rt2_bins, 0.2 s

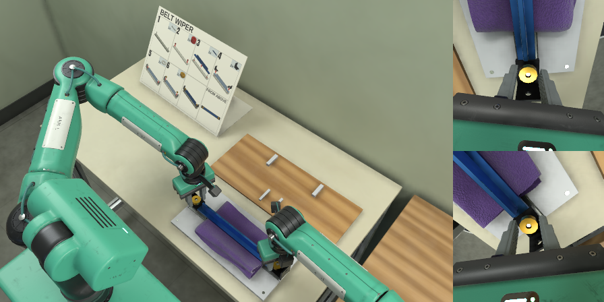R 449 -147 52, -1 1 -100, 86 -51 -1, 33. L 448 156 52, 0 0 -100, -97 26 0, 33. Base. Camera 20 -370 1131, 45 42 -79, 67 -74 -1

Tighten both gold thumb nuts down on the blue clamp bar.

0 128 128 127 128 128 128 255 128 128 127 128 128 131 255 128 128 128
